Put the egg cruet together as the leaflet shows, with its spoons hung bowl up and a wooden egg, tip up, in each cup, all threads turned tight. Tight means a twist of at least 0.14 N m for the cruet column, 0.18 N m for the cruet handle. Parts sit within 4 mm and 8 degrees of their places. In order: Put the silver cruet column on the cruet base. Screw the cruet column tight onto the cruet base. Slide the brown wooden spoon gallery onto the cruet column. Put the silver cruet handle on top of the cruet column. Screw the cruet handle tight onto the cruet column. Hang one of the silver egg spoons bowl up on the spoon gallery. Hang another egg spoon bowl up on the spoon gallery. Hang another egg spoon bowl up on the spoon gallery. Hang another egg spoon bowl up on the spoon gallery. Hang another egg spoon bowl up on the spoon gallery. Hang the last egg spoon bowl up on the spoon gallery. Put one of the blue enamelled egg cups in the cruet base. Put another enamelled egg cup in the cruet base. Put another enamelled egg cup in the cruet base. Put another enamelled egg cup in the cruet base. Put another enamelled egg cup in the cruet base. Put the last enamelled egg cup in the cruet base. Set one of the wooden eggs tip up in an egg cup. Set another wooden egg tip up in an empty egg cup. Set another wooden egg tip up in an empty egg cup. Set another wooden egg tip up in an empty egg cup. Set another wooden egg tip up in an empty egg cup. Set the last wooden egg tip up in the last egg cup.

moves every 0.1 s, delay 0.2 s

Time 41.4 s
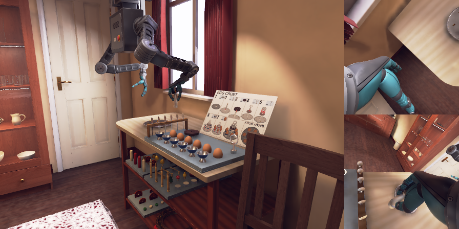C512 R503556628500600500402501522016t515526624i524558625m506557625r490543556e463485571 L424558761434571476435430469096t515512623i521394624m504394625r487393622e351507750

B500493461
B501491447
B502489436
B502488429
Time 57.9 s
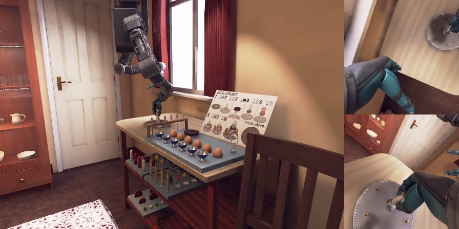C512 R472590668500600500445500583016t513526624i524558625m506557625r490542556e465506571 L460560744430571506428430500096t515512623i521394624m504394625r487393622e389509765

R497500501500546500500
R497500500500545499500t506513497i498492498r500501500e432506506
R497500500499545499500e435504513
R497500501500546500500e432504523
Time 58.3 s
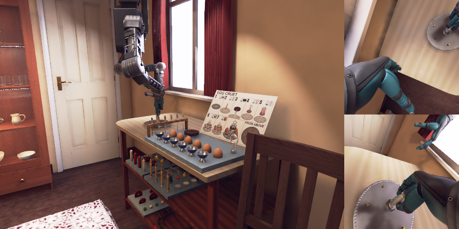C512 R472590667499600500505500600016t513527624i524558625m506558625r490542556e443506566 L460560744430571506428430500096t515512623i521394624m504394625r487393622e389509765

R498499502500548500500e420503540
R497500501500544500500
R497500501499537499500
R497500501499523500500
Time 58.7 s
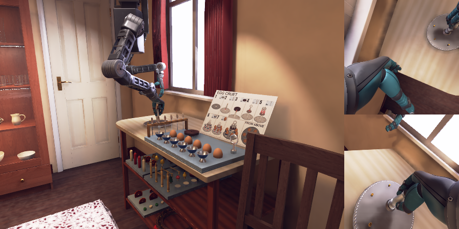C512 R473590667499600501571500570016t514527624i524558626m506557625r490543556e415507576 L460560743430571506428430500096t515512623i521394624m504394625r487393622e389509765

R497500502499511500500t504511497i498493497m500494497
R497500502499505500500t502504499i499497499m500497499
R497500502499503500500t500499500i500501500m500501500
Rt500497500i500502500m500502500
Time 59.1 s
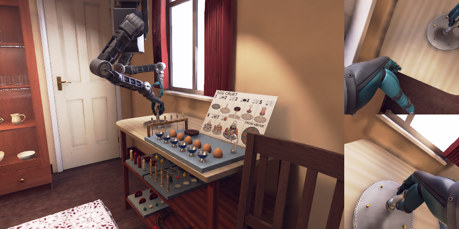C512 R473590666500600501591500541016t515527624i524558626m506558625r490543556e396506591 L460560744430571506428430500096t515512623i521394624m504394625r487393622e389509765

Rt500495500i500504500m500504500
Rt500491500i500513499m500513499r500498504
Rt500497500i500514499m500514499r500499505
Ri500507500m500509500r500499505
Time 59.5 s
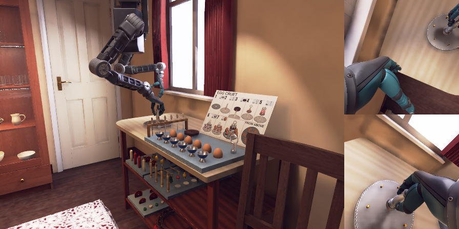C512 R472590666500600500593500537022t515524624i524562626m506561626r490543556e395505593 L460560744430571506428430500096t515512623i521394624m504394625r487393622e389509765

Rt500502500m500501500r500499505
R500500501500496500500i500498500r500499505
R500500501500484500500m500498500r500499504e526505472
R501499501501471499500
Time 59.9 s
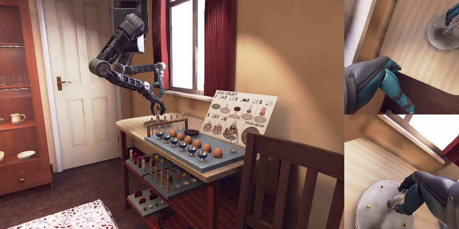C512 R472590667500600500593500537037t515521624i524573626m506573625r490541562e394505594 L460560744430571506428430500096t515512623i521394624m504394625r487393622e389509765

R501499500501460499500
R499500500500454500500e584500449
R499501498500452501500e579496463
R499501498500453501500e567495478
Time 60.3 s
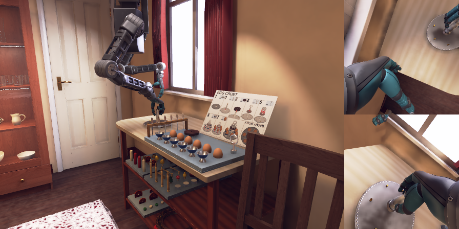C512 R472590667501600500579499562035t515522624i524572625m506571625r490540566e412507578 L460560744430571506428430500096t515512623i521394624m504394625r487393622e389509765

R499501499501453501500e560496489
R500500500501454500500
R500499500501453500500
R499500499500450501500e559498513
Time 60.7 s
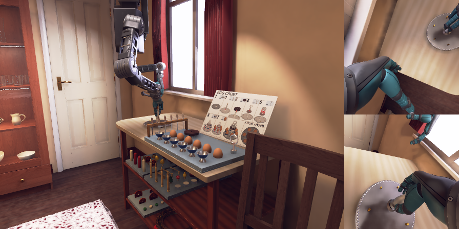C512 R471590667500600499523500597035t515522624i524572625m506571625r490540566e440506566 L460560744430571506428430500096t515512623i521394624m504394625r487393622e389509765

R499500499500446501500
R499500500500443501500
R500500500500442501500
R500499500500443501500
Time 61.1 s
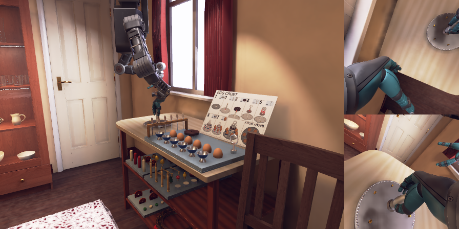C512 R471590667501600500447501585035t515522624i524572625m506571625r490540566e463505570 L460560744430571506428430500096t515512623i521394624m504394625r487393622e389509765

R500499500500443501500
R500500499500443500500
R500500499500443500500
R500500499500443500500
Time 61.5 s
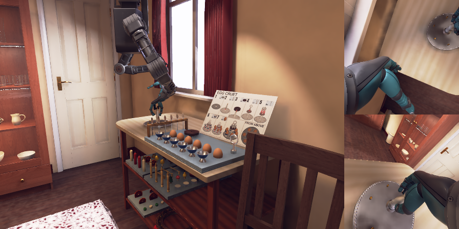C512 R470590666500600500402500520035t515522624i524572625m506571625r490540566e479507585 L460560744430571506428430500096t515512623i521394624m504394625r487393622e389509765

R501499500500443500500t500501500e526494546
R502499500499443500500
R503500499499443499500
R501500499500443499500
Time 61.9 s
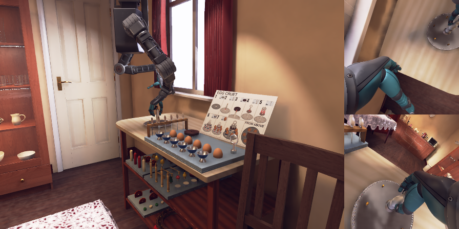C512 R470590666500600501418500443035t515521624i524572625m506571625r490540566e491507602 L460560744430571506428430500096t515512623i521394624m504394625r487393622e389509765

R501500500500446500500t500504500i500495500m500496500
R502500500500455500500
R501500501500467500500i500495500m500496500
R500499500500483499500t500500501i500495500m500496500
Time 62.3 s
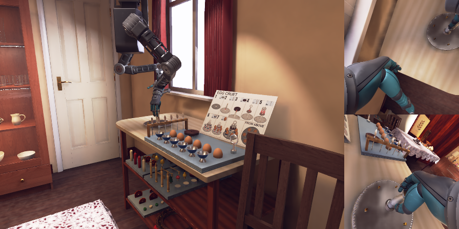C512 R471590666500600501485500401033t515523624i524571625m506570625r490540566e497503617 L460560744430571506428430500096t515512623i521394624m504394625r487393622e389509765

Rt500499500i500495500m500496500
R500500500500500500500i500495500m500496500
Rt500499500i500495500m500496500
Ri500495500m500496500
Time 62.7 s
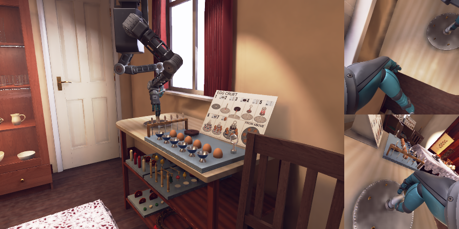C512 R471590666500600500516500401025t515524625i524564625m506565625r490540566e500501621 L460560744430571506428430500096t515512623i521394624m504394625r487393622e389509765

Ri500494500m500496500
Ri499500500m500496500
R499500501500503500500m500496500
R499500501500513500500m500495500
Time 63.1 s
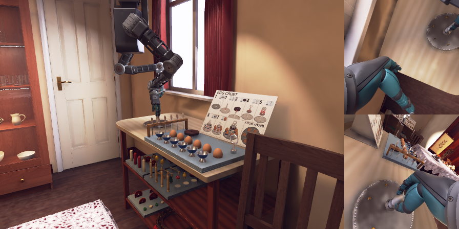C512 R472590666500600500515500401021t515523625i524559626m506560625r490540566e500501621 L460560744430571506428430500096t515512623i521394624m504394625r487393622e389509765

R499500500500526500500t501506499i500495499m500499499
R499501500500540500500t501511498i499492498m500497498r500500498
R498501501500550500500t501516496i499490497m500495496r500500497
R498500501500555501500t502513497i499492497m500495497r500500497
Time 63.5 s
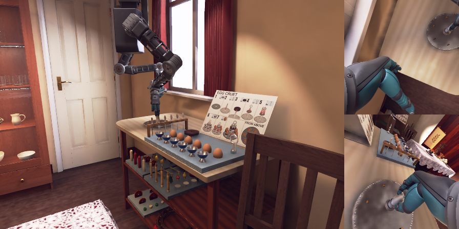C512 R471590666500600500497500400019t515524624i524560626m506557626r490540566e498502619 L460560744430571506428430500096t515512623i521394624m504394625r487393622e389509765

R498500500500556501500t502513497i498492497m500494497r500500497
R499501500500555501500t503514497i498492497r500500497
R499500500500555500500r500500497e484503461
R499500500500555500500r500500497
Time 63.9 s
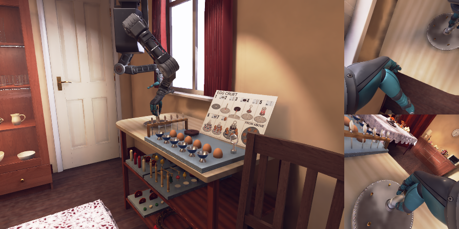C512 R471590666500600500429500430016t514526624i524558626m506557624r490541562e492506606 L460560744430571506428430500096t515512623i521394624m504394625r487393622e389509765

R499501500500555500500
R499501500500555501500t504515496r500501497
R499500500500555500500
R499500500500556500500
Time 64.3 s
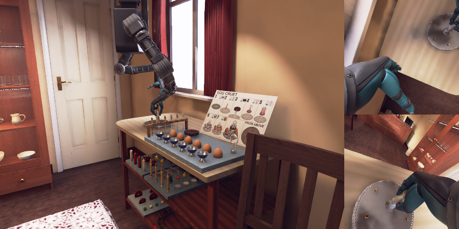C512 R471590667500600500400500502016t513526624i524557625m506557624r490541559e484507590 L460560744430571506428430500096t515512623i521394624m504394625r487393622e389509765

R499501500500556500500t505515497r500501499
R499501499500555500500
R498500499500554500500
R498500499500551500500
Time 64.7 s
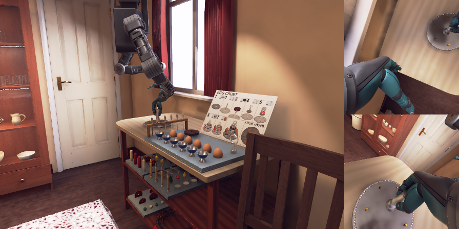C512 R471590668500600500432500574016t513526624i524557625m506557625r490542556e469506573 L460560744430571506428430500096t515512623i521394624m504394625r487393622e389509765

R497500500500548500500t506514496i498491497r499501500
R497500500500545500500
R497500500500544500500e431506507
R497500500500545500500e434505514
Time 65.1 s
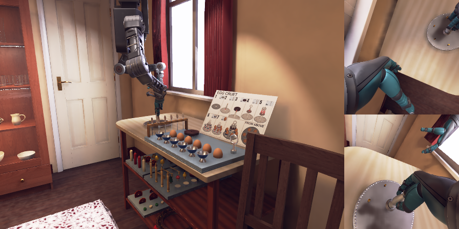C512 R472590667500600500492500600016t513527624i524558626m506558625r490542556e449505565 L460560744430571506428430500096t515512623i521394624m504394625r487393622e389509765

R497500502500547499500e429504526
R497499502500548499500
R497499501499543500500e422499552
R497499501499534500500
